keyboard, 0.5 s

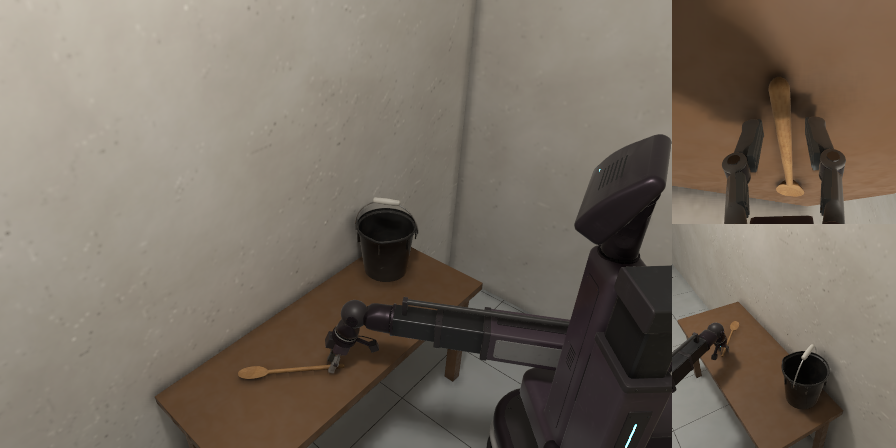R -58 1167 1022, -35 94 -2, 7 0 -100, 30. Camera 1188, -2 56 83, 100 4 0

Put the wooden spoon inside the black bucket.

> f10
